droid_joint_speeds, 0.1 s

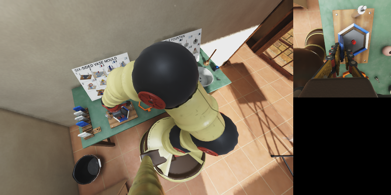R joints -49 -3 39 115 0 28 -51, 287 300 125, 0 1 -100, 99 16 0, 10. Torso joints 255. Camera 32 180 903, 40 -11 -91, -26 -97 0

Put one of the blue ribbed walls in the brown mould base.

[-0.01, 0.04, 0.03, -0.01, 0.00, -0.06, 0.01, 1.00, 0.000]
